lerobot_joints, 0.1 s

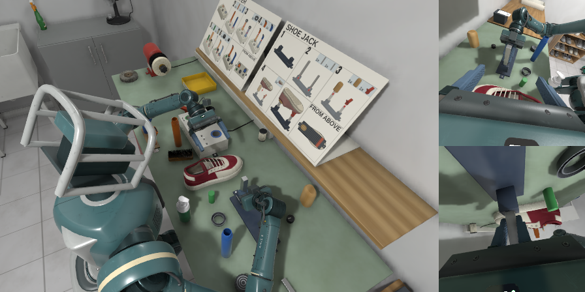R joints 48 29 -47 97 -91 70 138, 469 -3 885, 0 79 -61, -100 0 0, 19. L joints 42 60 -26 111 120 -71 135, 430 173 1018, 11 -88 -46, -99 -13 0, 110. Torso joints 322. Base. Camera 118 -472 1749, 32 61 -72, 89 -46 0
{"right_j1.pos": 47.7, "right_j2.pos": 29.0, "right_j3.pos": -46.7, "right_j4.pos": 97.4, "right_j5.pos": -91.4, "right_j6.pos": 70.3, "right_j7.pos": 138.0, "right_grip.pos": 18, "left_j1.pos": 42.3, "left_j2.pos": 60.3, "left_j3.pos": -26.0, "left_j4.pos": 110.7, "left_j5.pos": 119.8, "left_j6.pos": -70.7, "left_j7.pos": 134.6, "left_grip.pos": 100, "t1.pos": 321.8, "forward.pos": 0.0, "left.pos": 0.0, "turn_left.pos": 0.0}

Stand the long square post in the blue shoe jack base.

{"right_j1.pos": 47.6, "right_j2.pos": 29.1, "right_j3.pos": -46.9, "right_j4.pos": 97.5, "right_j5.pos": -92.0, "right_j6.pos": 70.3, "right_j7.pos": 138.1, "right_grip.pos": 38, "left_j1.pos": 42.3, "left_j2.pos": 60.3, "left_j3.pos": -25.9, "left_j4.pos": 110.8, "left_j5.pos": 119.8, "left_j6.pos": -70.7, "left_j7.pos": 134.6, "left_grip.pos": 100, "t1.pos": 321.6, "forward.pos": 0.1, "left.pos": 0.0, "turn_left.pos": 0.0}
